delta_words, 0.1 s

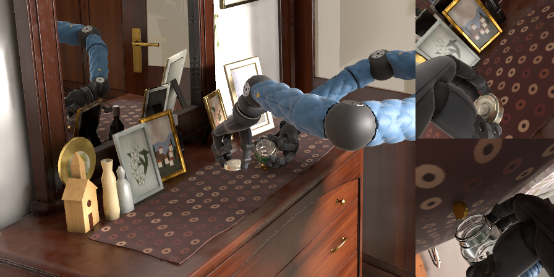R 127 620 1842, -79 -11 -60, 45 56 -69, 51, tips 17 14 124, 27 81 125, 6 82 125, -14 43 56. L 36 552 1573, 0 100 0, 69 0 -73, 42, tips 17 -19 124, 26 -77 125, 6 -78 124, -14 -42 56. Camera 688, -2 30 95, 100 5 0

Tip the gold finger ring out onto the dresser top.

R away 1 tipaway 0 close 15t503533492i499483498m500481495r500500500 L right 0 close 15t504468491i499518496m500515496r500500500
